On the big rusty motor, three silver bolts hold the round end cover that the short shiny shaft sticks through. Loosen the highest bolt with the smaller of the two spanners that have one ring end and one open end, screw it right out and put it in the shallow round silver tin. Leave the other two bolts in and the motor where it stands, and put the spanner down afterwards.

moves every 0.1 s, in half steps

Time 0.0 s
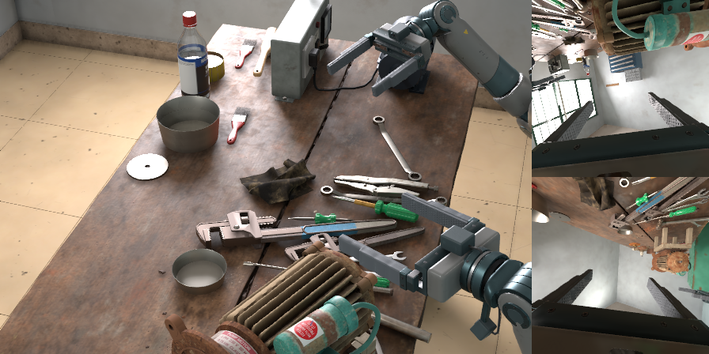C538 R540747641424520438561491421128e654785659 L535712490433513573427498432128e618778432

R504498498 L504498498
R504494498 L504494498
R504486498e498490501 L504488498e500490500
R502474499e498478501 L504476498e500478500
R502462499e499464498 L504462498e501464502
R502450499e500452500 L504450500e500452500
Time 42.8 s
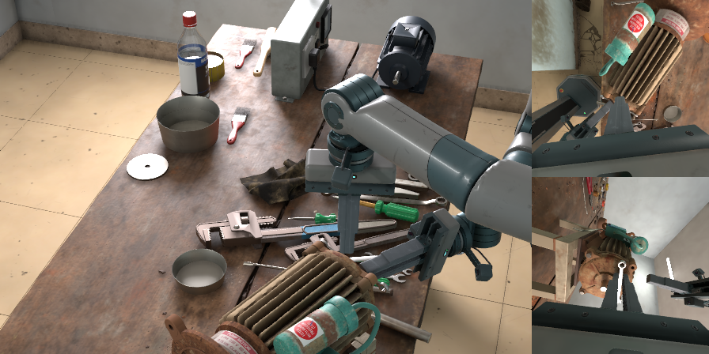C538 R534754505415493448515402490010e637760611 L525733498500600500401500513000e588669440

L469476498500548500500
L469476498501548502500
L469474498501550502500
L467474499501550502500
L469476498500546500500
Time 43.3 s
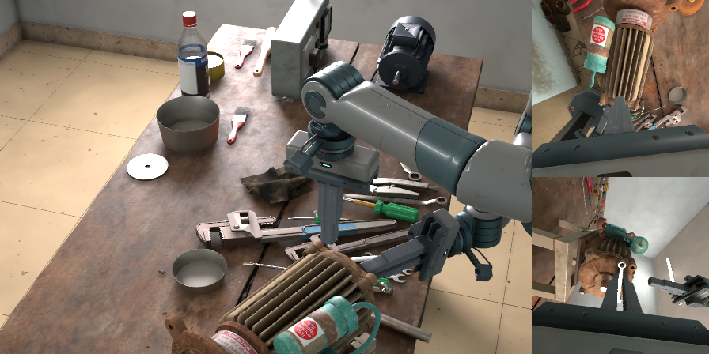C538 R534754505415493448515402490010e637760611 L519728498500600500412500547000e586664445

L478484499500532500500
L488490498498518501500
hold
hold
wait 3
L501502497
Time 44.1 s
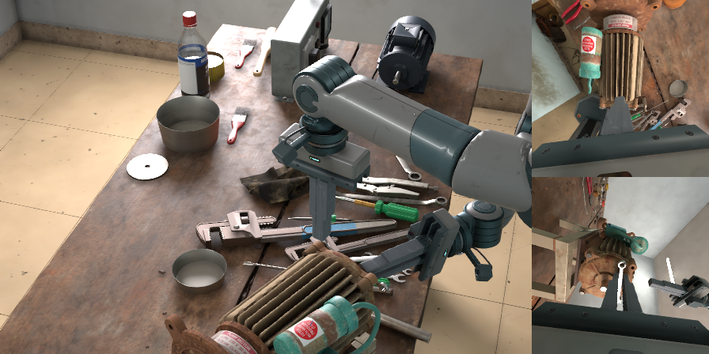C538 R534754505415492448515402490010e637760611 L516726498500600500418500557000e584662448

hold
hold
L501500497
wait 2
R506514498
R506504498500498489500
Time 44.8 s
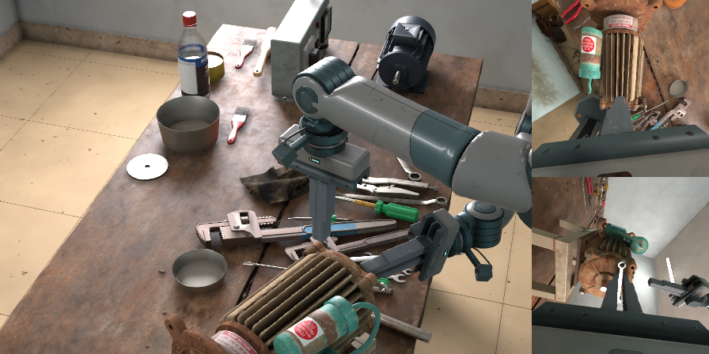C538 R534754505415493448515402490010e637760611 L516726498500600500418500557000e585662448

R506496498
R507490497498498490500
R509488496
R514490496495500493500
R519496494496500495500
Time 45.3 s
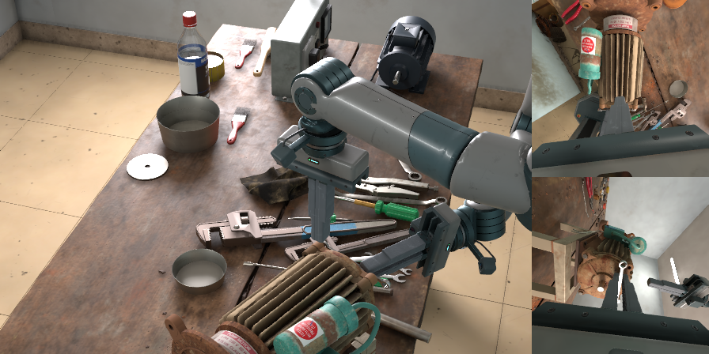C538 R534753504415496447510401490009e635760613 L516727498500600500418500557000e585662448

R523500492
R519500494
hold
hold
hold
hold
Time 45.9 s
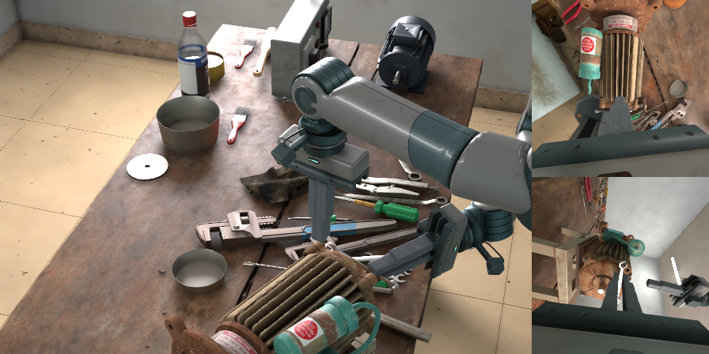C538 R537753504415497447509401492009e638760612 L516726498500600500418500557000e585662448

hold
hold
R503498497
hold
hold
R504500498
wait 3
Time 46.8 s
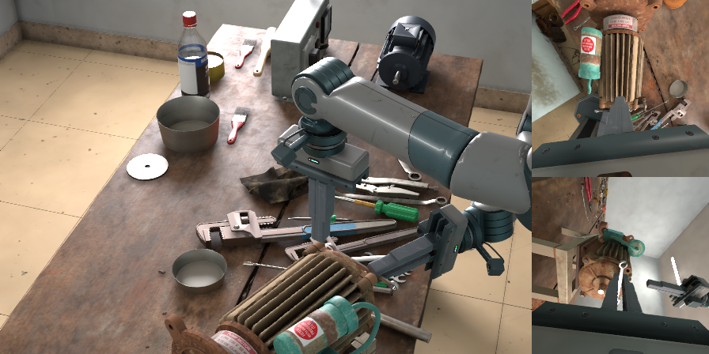C538 R537753503415497447509401492009e638760612 L516727498500600500418500557000e585662448

R506486498489504490500
R507472495477506477500
R505450496460506458500e482506484
R499432503445504443500e454504494
R489416514429500428500e424500505
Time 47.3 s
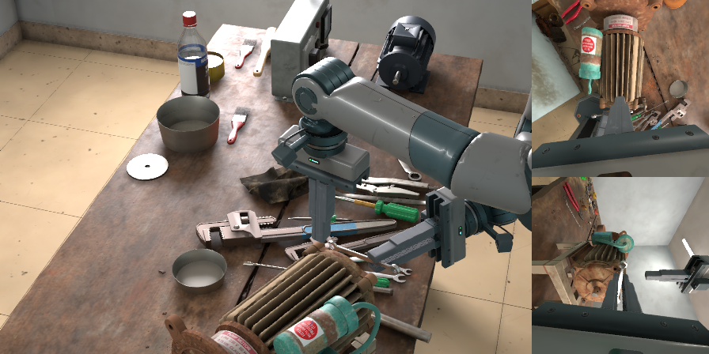C538 R537744503414506450484403517009e636761610 L516727498500600500418500557000e585662448

R477408523418498418500e409496507
R464410538411498410500e402492510
R455414548407498407500e398486516
R445430559406498405500e403478533
R437446567406498404500
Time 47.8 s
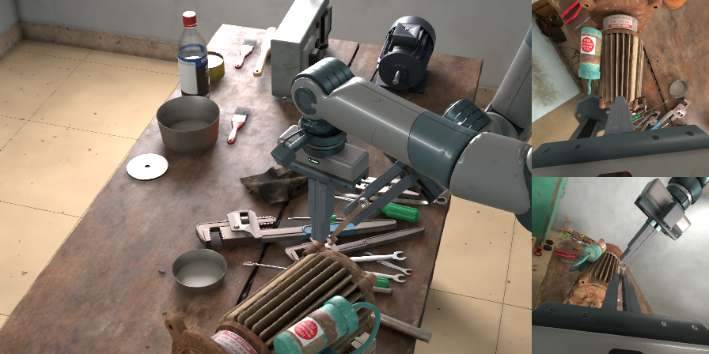C538 R527728513425524438434461564009e617759613 L516727498500600500418500557000e585663448

R429468572406498404500
R426488576406500404500
R426510576406500405500
R433530571407502407500e497472563
R438546564411502410500e508480549
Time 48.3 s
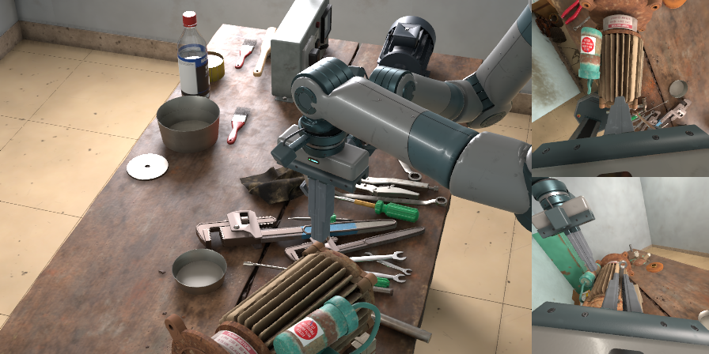C538 R511729528444523421439554558009e608752629 L516727498500600500418500557000e585662447

R446562556411502412500e520498515
R454574549411502412500e531522465
R466592537407502407500e542540425
R480604524404502404500e544548400
R498610505402502401500e544546391
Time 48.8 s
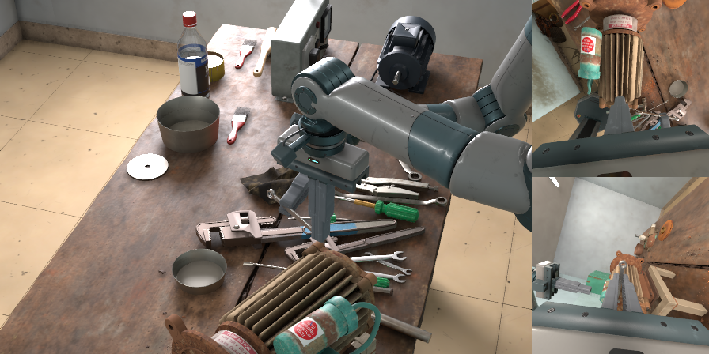C538 R502748537452501412496600503009e615756623 L516727498500600500418500557000e585662447

R513612490402500401500
R525600478410500408500
R531582471422500421500
R531560471438500438500
R527540473453500453500
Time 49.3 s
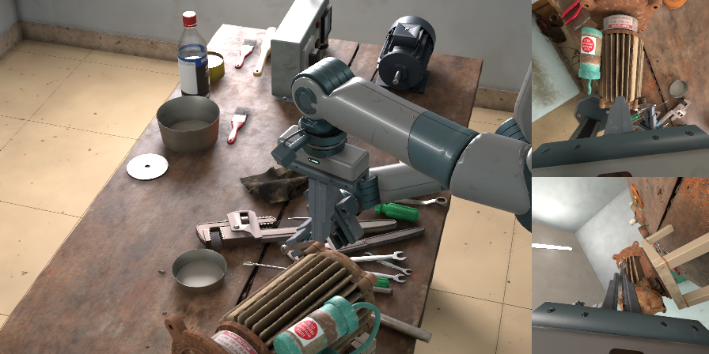C538 R507765533447481417548574453009e625762602 L516727498500600500418500557000e585662447

R517524479472500471500
R506510484
R499500487
R496496491
R499496492
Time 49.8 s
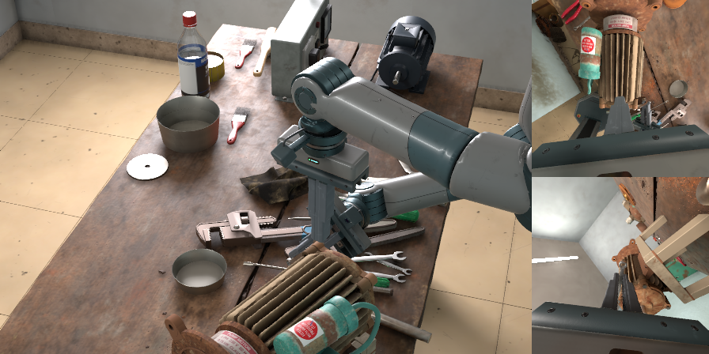C538 R508769530444479420557560444009e627763598 L516727498500600500418500557000e585662447

R500496496500500500500
hold
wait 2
R506494498
R508490494
R511488491
